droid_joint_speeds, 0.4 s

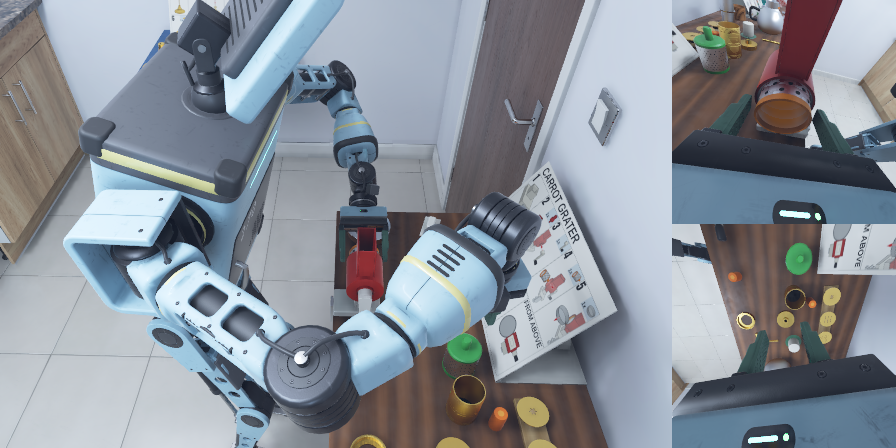R joints 112 36 -83 87 -85 102 -58, 519 -202 1132, 1 0 -100, 94 34 1, 45. L joints 60 63 -88 126 -50 10 -84, 312 79 927, 16 -93 -32, -99 -17 -1, 86. Torso joints 489. Base. Camera 385 -692 1798, -13 70 -70, 98 18 0

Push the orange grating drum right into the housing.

[0.00, 0.00, 0.00, 0.00, 0.00, 0.00, 0.00, 0.59, -0.14, 0.16, 0.14, 0.00, 0.27, 0.14, -0.31, 0.22, -0.001, 0.000, 0.000, 0.000]
